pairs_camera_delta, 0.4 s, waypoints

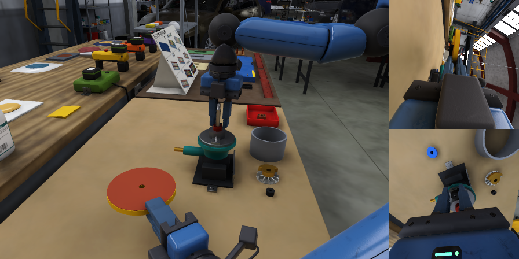R 65 -22 708, -2 90 45, 95 16 -29, 24. L -64 135 449, -51 -39 76, 2 -89 -45, 10. Base. Camera 416, 1 -90 -44

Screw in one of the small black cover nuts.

R: position x=-8 y=+0 z=+0 rotation rx=+0.7 ry=-42.3 rz=-21.1 grip=-12 | L: position x=+0 y=+0 z=+0 rotation rx=+0.1 ry=+0.0 rz=+0.1 grip=-10 | base forward=+0 left=+0 turn_left=+0.0
